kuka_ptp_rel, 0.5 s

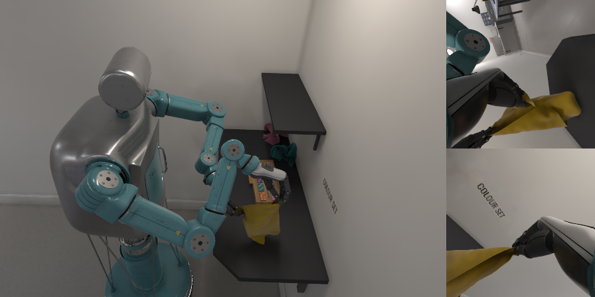R joints 59 8 -41 109 -13 -112 28, 569 -140 300, 29 -36 -89, 94 -7 34, 0, tips 14 47 124, 22 51 126, 3 51 127. L joints 78 23 -102 118 -1 -44 7, 448 -85 163, 84 -22 -49, 25 97 0, 0, tips 11 -44 125, 22 -47 125, 3 -51 126. Torso joints 309. Base. Camera 384 -734 961, 0 79 -61, 100 2 3

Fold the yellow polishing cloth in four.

R: PTP_REL {A1 -1.27, A2 1.33, A3 3.94, A4 -0.72, A5 2.76, A6 0.90, A7 -0.05}
R: GRIP(0.4)
L: PTP_REL {A1 10.12, A2 0.17, A3 0.95, A4 4.70, A5 19.37, A6 -1.56, A7 -0.70}
